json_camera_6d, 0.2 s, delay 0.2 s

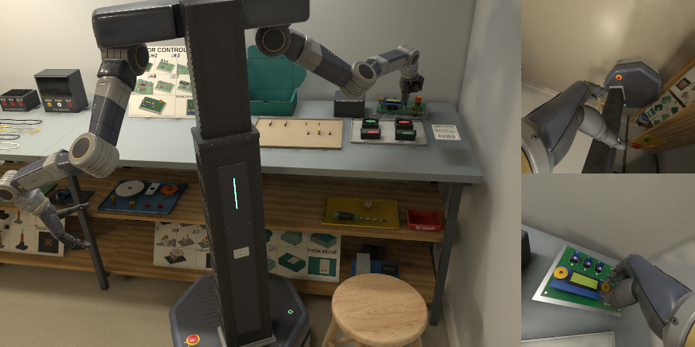R 567 -292 1806, 6 85 52, 51 -48 72, 8, tips 15 31 125, 16 61 126, 6 45 70, -10 41 62, -22 41 56. L -527 155 1394, 79 3 62, 2 -100 3, 96, tips 15 12 123, 21 -106 124, 4 -106 125, -13 -107 122, -28 -104 102. Base. Camera 1545, -6 -87 -50
{"right": {"position": [0.567, -0.292, 1.806], "rotation": [-0.857, -0.221, 0.465, 0.511, -0.476, 0.716], "gripper": 0.008, "thumb": [0.015, 0.031, 0.125], "index": [0.016, 0.061, 0.126], "middle": [0.006, 0.045, 0.070], "ring": [-0.010, 0.041, 0.062], "little": [-0.022, 0.041, 0.056]}, "left": {"position": [-0.527, 0.155, 1.394], "rotation": [-0.616, 0.009, 0.787, 0.021, -0.999, 0.028], "gripper": 0.096, "thumb": [0.015, 0.012, 0.123], "index": [0.021, -0.106, 0.124], "middle": [0.004, -0.106, 0.125], "ring": [-0.013, -0.107, 0.122], "little": [-0.028, -0.104, 0.102]}, "base": [0.000, 0.000, 0.000]}

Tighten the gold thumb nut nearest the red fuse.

{"right": {"position": [0.567, -0.292, 1.806], "rotation": [-0.857, -0.221, 0.466, 0.512, -0.475, 0.716], "gripper": 0.014, "thumb": [0.009, 0.027, 0.125], "index": [0.022, 0.065, 0.126], "middle": [0.006, 0.045, 0.069], "ring": [-0.010, 0.041, 0.062], "little": [-0.021, 0.041, 0.055]}, "left": {"position": [-0.527, 0.155, 1.394], "rotation": [-0.616, 0.010, 0.787, 0.021, -0.999, 0.029], "gripper": 0.096, "thumb": [0.015, 0.012, 0.123], "index": [0.021, -0.106, 0.124], "middle": [0.004, -0.106, 0.125], "ring": [-0.013, -0.107, 0.122], "little": [-0.028, -0.104, 0.102]}, "base": [0.000, 0.000, 0.000]}
